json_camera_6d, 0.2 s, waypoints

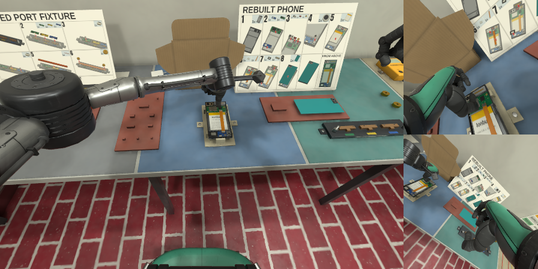R 358 -112 340, 0 61 79, -17 -78 60, 24, tips 17 20 106, 16 73 108, 6 44 74, -10 40 66, -21 39 59. L 53 -125 651, -2 54 84, 7 84 -54, 12, tips 18 -28 106, 18 -66 108, 7 -43 74, -10 -40 66, -22 -39 59. Base. Head 0 45. Camera 495, 0 -60 -80
{"right": {"position": [0.358, -0.112, 0.340], "rotation": [-0.985, 0.135, -0.108, -0.173, -0.781, 0.600], "gripper": 0.024, "thumb": [0.017, 0.020, 0.106], "index": [0.016, 0.073, 0.108], "middle": [0.006, 0.044, 0.074], "ring": [-0.010, 0.040, 0.066], "little": [-0.021, 0.039, 0.059]}, "left": {"position": [0.053, -0.125, 0.651], "rotation": [0.998, -0.048, 0.051, 0.068, 0.842, -0.536], "gripper": 0.012, "thumb": [0.018, -0.028, 0.106], "index": [0.018, -0.066, 0.108], "middle": [0.007, -0.043, 0.074], "ring": [-0.010, -0.040, 0.066], "little": [-0.022, -0.039, 0.059]}, "base": [0.000, 0.000, 0.000], "head": [0.000, 0.785]}

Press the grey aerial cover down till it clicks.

{"right": {"position": [0.358, -0.111, 0.340], "rotation": [-0.985, 0.136, -0.107, -0.173, -0.781, 0.600], "gripper": 0.024, "thumb": [0.017, 0.020, 0.106], "index": [0.016, 0.074, 0.108], "middle": [0.006, 0.044, 0.074], "ring": [-0.010, 0.040, 0.066], "little": [-0.021, 0.039, 0.059]}, "left": {"position": [0.052, -0.126, 0.651], "rotation": [0.998, -0.046, 0.051, 0.066, 0.840, -0.538], "gripper": 0.012, "thumb": [0.018, -0.028, 0.106], "index": [0.018, -0.066, 0.108], "middle": [0.007, -0.043, 0.073], "ring": [-0.010, -0.040, 0.066], "little": [-0.022, -0.040, 0.060]}, "base": [0.000, 0.000, 0.000], "head": [0.001, 0.783]}
